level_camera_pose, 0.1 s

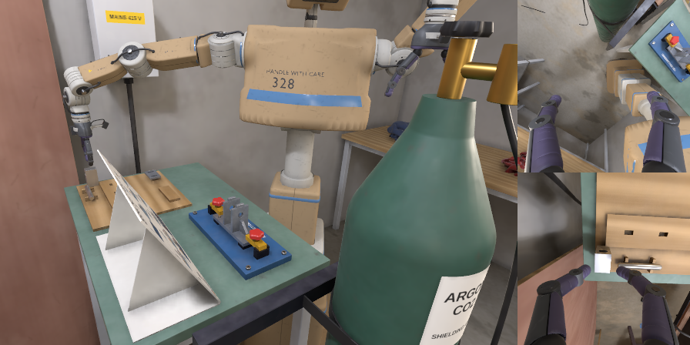R -618 446 1124, 1 100 -1, 58 -1 -82, 38, tips 0 -28 146, 0 27 147. L 390 105 769, 0 100 0, -98 0 18, 126, tips 0 75 146, 0 -74 147. Base. Camera 560, 2 39 92, 100 -4 0
R346612531501600499558499418038t500500500i500500500 L597526442500600500402500518126t500500500i500500500 B500500500

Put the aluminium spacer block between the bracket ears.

R344614531501600500558500418038 L598526442
